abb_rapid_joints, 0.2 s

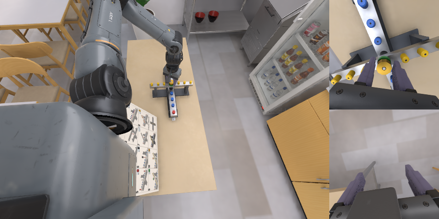R joints 9 -2 1 98 -21 -95 20, 520 -214 964, 21 0 -98, 0 -100 0, 94. L joints 24 100 -65 105 -49 -1 156, 254 583 981, 0 0 -100, -85 52 0, 39. Torso joints 580. Base. Head 85 65. Camera 165 61 1691, 4 43 -90, 100 -9 0
T_ROB_R: MoveAbsJ [9.4,-2.1,1.2,97.5,-21.0,-95.2,19.7], vmax, fine, tool0;
T_ROB_R: g_MoveTo 94.0;
T_ROB_L: MoveAbsJ [23.8,99.9,-64.7,105.4,-48.6,-1.2,156.2], vmax, fine, tool0;
T_ROB_L: g_MoveTo 38.8;
Set_torso [579.9];
Set_base [0.0,0.0,0.0];
Set_head [85.0,64.7];

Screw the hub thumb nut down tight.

T_ROB_L: MoveAbsJ [23.7,99.9,-64.7,105.4,-48.6,-1.2,156.1], vmax, fine, tool0;
T_ROB_L: g_MoveTo 20.8;
Set_base [0.2,0.2,0.0];
Set_head [84.9,64.7];
